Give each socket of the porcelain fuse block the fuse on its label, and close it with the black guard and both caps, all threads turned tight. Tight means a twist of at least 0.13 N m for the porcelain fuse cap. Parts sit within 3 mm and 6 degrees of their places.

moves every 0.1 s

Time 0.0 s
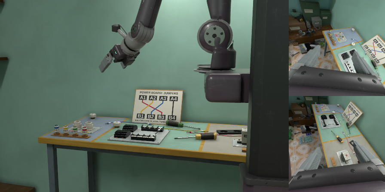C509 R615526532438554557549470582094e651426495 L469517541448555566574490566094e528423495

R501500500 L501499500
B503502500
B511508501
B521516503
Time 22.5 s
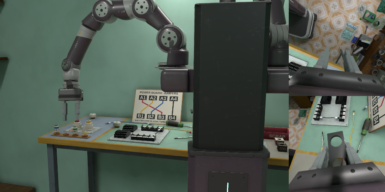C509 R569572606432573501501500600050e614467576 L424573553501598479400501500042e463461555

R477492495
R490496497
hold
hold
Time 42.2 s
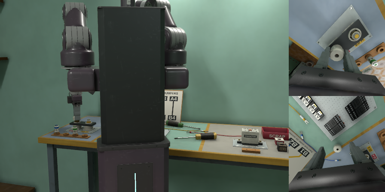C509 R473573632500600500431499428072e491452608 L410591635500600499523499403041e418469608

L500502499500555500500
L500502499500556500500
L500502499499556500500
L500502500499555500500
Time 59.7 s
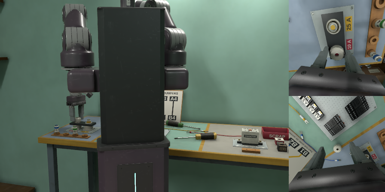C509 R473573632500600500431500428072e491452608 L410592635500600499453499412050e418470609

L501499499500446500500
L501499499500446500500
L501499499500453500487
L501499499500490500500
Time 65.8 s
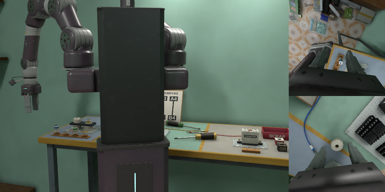C509 R463593644500600500551500414063e484475616 L364573602500600499516501599055e388452582

hold
hold
hold
R501507500
R501515500500500499500
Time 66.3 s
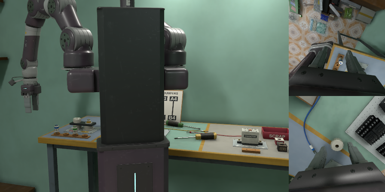C509 R463594644500600500551500414063e484476617 L364573602500600499516501599055e388453582

R501517499
R501514499
R501508499
hold
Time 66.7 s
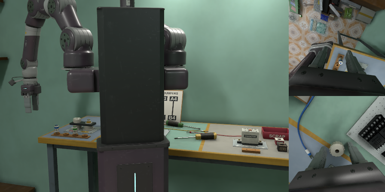C509 R463600644501600500551499414063e483482617 L364573602500600499516501599055e388453582

hold
hold
hold
R501499499500500500460
R501499499500500500460
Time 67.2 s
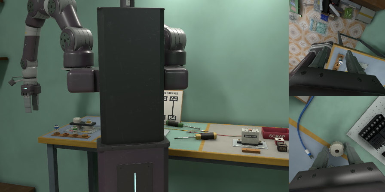C509 R463600644501600500551499414041e483482617 L364573602500600499516501599055e388453582

R501499499500500500460
R501499499501500501490
R501497499501500501490
R501487499500500500490
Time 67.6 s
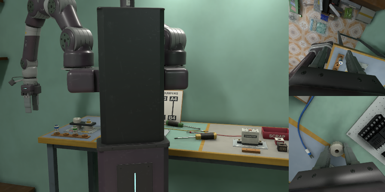C509 R463599644500600500551500414040e483481617 L364573602500600499516501599055e388453582

R498476499500498500500
R489468495500487500500
R480466490500475500500
R477474489500464500500
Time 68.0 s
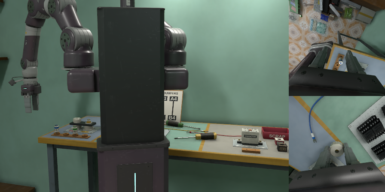C509 R457586641500600501572501431040e481471613 L364573602500600499516501599055e388453582

R478485490499457499500
R477491491499455500500
R476494490500455501500
R474496488500455501500
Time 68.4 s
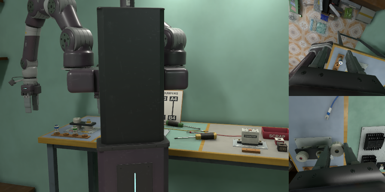C509 R446583637500600500600500492040e476469609 L364573602500600499516501599055e388453582

R472497487500455500500
R468499486500455500500
R466500485500456500500
R470500486500466501500
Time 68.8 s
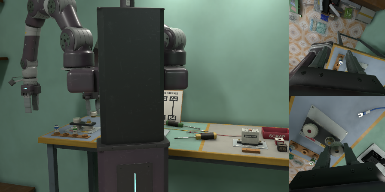C509 R432583632501600500583499555040e469473604 L364573602500600499516501599055e388453582

R476499489500477501500 L501499499
R488499494499488501500
R497499498
R501500499500500500500
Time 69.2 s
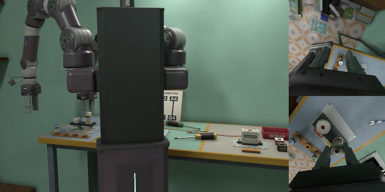C509 R426583630500600500574500567040e466476601 L364573602500600499516501599055e388453582

hold
hold
hold
hold
R503502502500500501500
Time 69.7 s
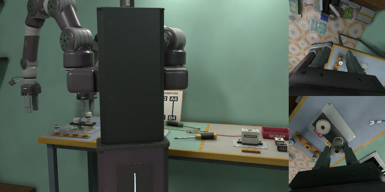C509 R426583630500600500574500567040e466476601 L364573602500600499516501599055e388453582

R504506505500500501504
R503510504
R502511501
R501511499
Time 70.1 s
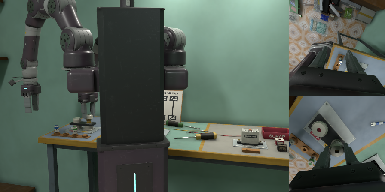C509 R427588631500600500574500567041e466479603 L364573602500600499516501599055e388453582

R501509499500504501500
R500504499500523501500
R501501499500544500500
R501500499500553500500
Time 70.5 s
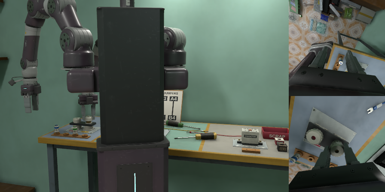C509 R427590631499600500596501528041e466482603 L364573601500600499516501599055e388453582

R501500499500554500500
R501500499500555500500
R501500499499555500500
R501500499499555501500
